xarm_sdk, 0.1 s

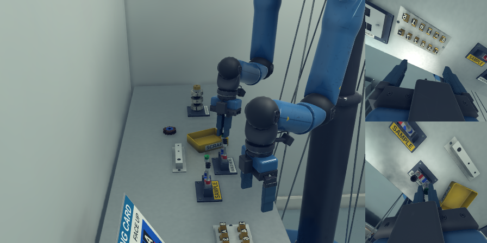R 363 28 124, 13 11 -99, 65 -76 0, 14. L 451 420 149, 0 0 -100, 0 -100 0, 94. Base. Camera 886 1144 735, -29 -86 -42, -94 33 -2
right.set_servo_cartesian([362.7, 27.7, 123.9, 179.8, -9.7, 40.8])
right.set_gripper_position(126)
left.set_servo_cartesian([450.7, 420.0, 148.7, -180.0, 0.0, 0.0])
left.set_gripper_position(850)
base.move(0.0, 0.0, 0.0)

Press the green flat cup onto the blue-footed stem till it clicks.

right.set_servo_cartesian([362.7, 27.8, 123.7, 180.1, -9.6, 40.8])
right.set_gripper_position(253)
left.set_servo_cartesian([450.7, 420.0, 148.6, -180.0, 0.0, 0.0])
base.move(-0.1, 0.0, 0.0)
